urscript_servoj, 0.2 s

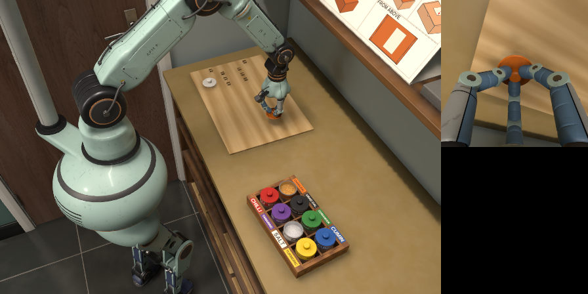R joints 27 46 94 3 36 -83, 480 -247 79, 0 0 -100, 60 80 0, 12, tips 0 -13 146, 12 8 146, -12 7 146. Torso joints 322. Base. Camera -448 -759 1090, 51 42 -75, 60 -80 -4
servoj([0.4707, 0.7981, 1.6481, 0.0563, 0.6323, -1.4421])
rq_move(234)
set_thumb([0.000, -0.013, 0.146])
set_index([0.012, 0.008, 0.146])
set_middle([-0.012, 0.007, 0.146])
set_torso([0.322])
set_base([0.000, 0.000, 0.0000])

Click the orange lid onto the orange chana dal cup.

servoj([0.5604, 0.7609, 1.7197, 0.0586, 0.6054, -1.5301])
rq_move(255)
set_thumb([0.000, 0.005, 0.136])
set_index([-0.010, -0.005, 0.131])
set_middle([0.010, -0.006, 0.131])
